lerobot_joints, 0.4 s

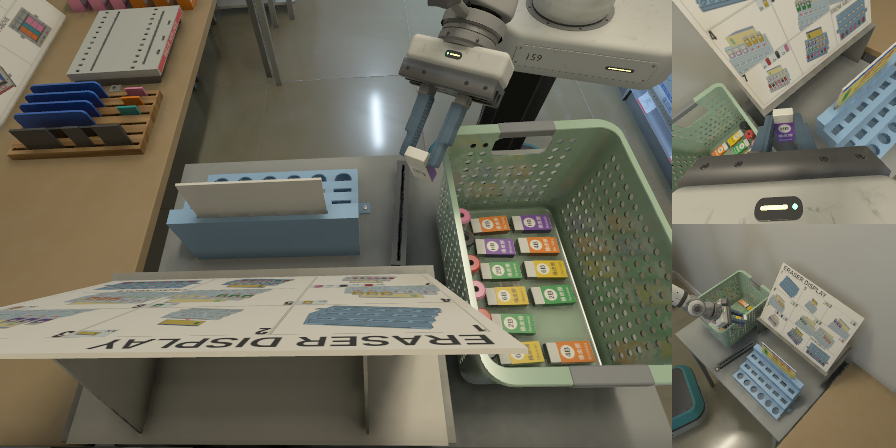R joints 22 17 123 -41 -13 43, 617 -189 1063, 75 -14 -64, -29 -95 -13, 26. Torso joints 528. Camera 931 -164 1427, -45 -22 -86, -32 94 -7
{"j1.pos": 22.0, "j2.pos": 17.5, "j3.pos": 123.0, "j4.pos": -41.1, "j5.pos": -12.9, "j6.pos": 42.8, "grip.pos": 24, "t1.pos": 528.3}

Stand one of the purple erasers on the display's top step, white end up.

{"j1.pos": 36.1, "j2.pos": 26.8, "j3.pos": 123.8, "j4.pos": -55.7, "j5.pos": -38.5, "j6.pos": 32.6, "grip.pos": 0, "t1.pos": 528.3}
